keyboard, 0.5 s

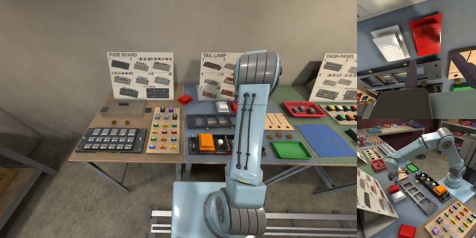R 353 494 577, 0 100 -1, 100 0 -2, 66. Base. Camera 575, 0 76 66, 100 0 0

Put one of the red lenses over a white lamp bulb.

> d1 f31 w17
